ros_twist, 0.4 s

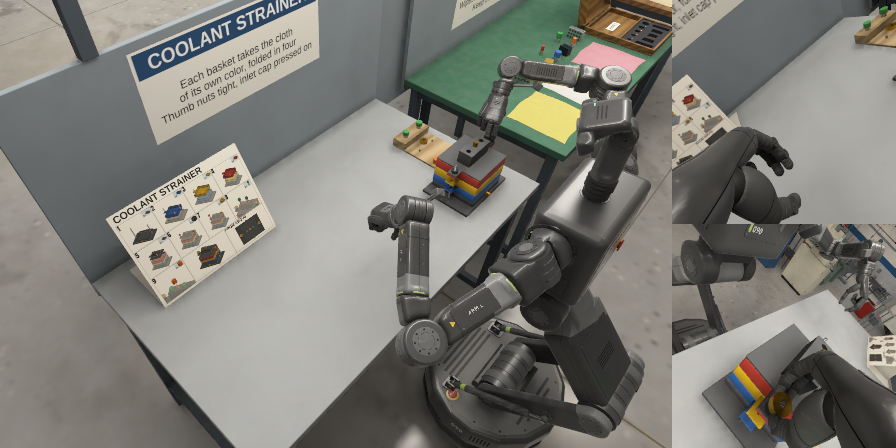R 413 -286 161, 1 0 -100, -29 96 0, 21, tips 16 29 124, 24 65 125, 6 64 125, -10 41 57, -22 42 51. L 397 280 163, -1 -9 -100, -99 17 0, 28, tips 15 -25 124, 24 -68 125, 6 -69 125, -10 -40 66, -22 -39 59. Base. Camera -93 1021 1188, 45 -48 -75, -73 -68 0

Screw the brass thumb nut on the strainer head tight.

right_twist: {linear: {x: -0.002, y: -0.001, z: 0.000}, angular: {x: 0.00, y: 0.00, z: -0.70}}
right_gripper: {position: 0.006}
right_thumb: {thumb_x: 0.000, thumb_y: 0.000, thumb_z: 0.000}
right_index: {index_x: 0.000, index_y: 0.000, index_z: 0.000}
right_middle: {middle_x: 0.000, middle_y: 0.000, middle_z: 0.000}
right_ring: {ring_x: 0.000, ring_y: 0.000, ring_z: 0.000}
right_little: {little_x: 0.000, little_y: 0.000, little_z: 0.000}
left_twist: {linear: {x: -0.001, y: 0.000, z: 0.000}, angular: {x: 0.00, y: 0.00, z: 0.00}}
left_gripper: {position: 0.029}
left_thumb: {thumb_x: 0.000, thumb_y: 0.000, thumb_z: 0.000}
left_index: {index_x: 0.000, index_y: 0.000, index_z: 0.000}
left_middle: {middle_x: 0.000, middle_y: 0.000, middle_z: 0.000}
left_ring: {ring_x: 0.000, ring_y: 0.000, ring_z: 0.000}
left_little: {little_x: 0.000, little_y: 0.000, little_z: 0.000}
cmd_vel: {linear: {x: 0.000, y: 0.000}, angular: {z: 0.000}}
